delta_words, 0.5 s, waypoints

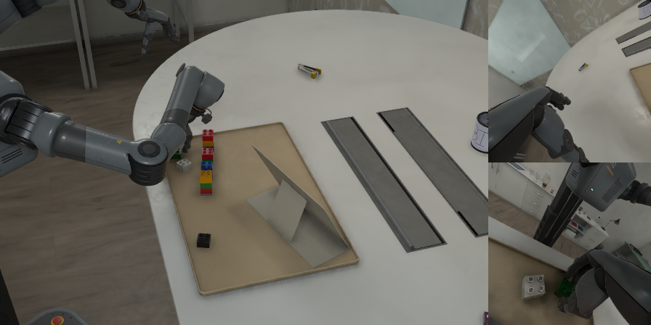R -204 1133 1513, 0 100 0, -100 0 0, 35, tips 17 22 123, 26 73 125, 6 73 124, -13 40 67. L -259 913 1741, 0 100 0, -68 0 -73, 96, tips 17 13 122, 29 -106 123, 6 -107 125, -18 -107 121. Camera 2225, 0 62 79, 100 0 0

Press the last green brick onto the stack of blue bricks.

R right 1 down 7 close 9t501511499i499495499m500497499r500500499 L right 1 tipaway 0
